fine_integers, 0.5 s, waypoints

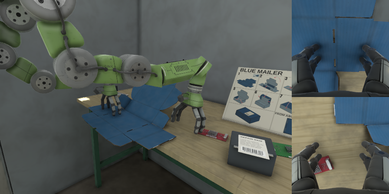R 556 -292 837, -14 7 -99, 7 100 6, 109, tips 18 -63 147, 18 63 147, -18 62 147, -18 -62 147. L 431 133 816, 3 -1 -100, 6 100 -1, 110, tips 19 64 146, 18 -62 146, -18 -63 147, -18 63 146. Base. Camera -53 -681 1165, 65 70 -28, 74 -68 1
55572,-29186,83688,-950,-29937,-913,10945,1816,-6292,14672,1842,6253,14677,-1842,6232,14688,-1842,-6238,14690,43082,13265,81635,869,31115,-106,11008,1886,6413,14634,1842,-6195,14617,-1842,-6289,14665,-1842,6297,14631,0,0,0

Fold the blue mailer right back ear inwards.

55908,-29004,83522,-964,-30009,-864,10908,1859,-6250,14667,1842,6263,14670,-1842,6262,14682,-1842,-6269,14684,42916,13274,80433,804,31041,1,11004,1787,6160,14732,1842,-6494,14724,-1842,-6325,14703,-1842,6302,14626,-7,4,0
